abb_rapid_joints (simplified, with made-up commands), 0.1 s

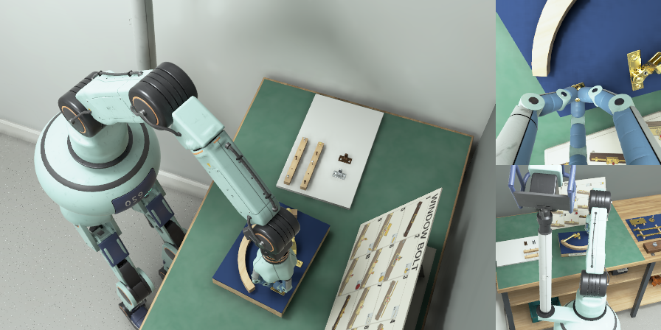R joints -3 35 90 -1 48 -51, 536 33 62, 0 0 -100, 57 82 0, 0, tips 0 -9 146, 7 4 146, -7 3 146. Torso joints 282. Base. Camera 983 -470 1550, -40 39 -83, 72 70 -2
MoveAbsJ [-3.4,35.0,90.0,-0.5,47.6,-51.4], v10, fine, tool0;
g_MoveTo 0.3;
Set_thumb [0.0,-9.3,145.8];
Set_index [6.7,3.5,145.8];
Set_middle [-6.8,3.3,145.7];
Set_torso [282.1];
Set_base [0.0,0.0,0.0];

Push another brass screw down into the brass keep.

MoveAbsJ [-3.4,35.5,90.2,-0.5,46.9,-51.4], v40, fine, tool0;
g_MoveTo 0.0;
Set_thumb [0.0,-8.1,145.6];
Set_index [4.1,2.1,144.5];
Set_middle [-3.8,2.7,144.4];
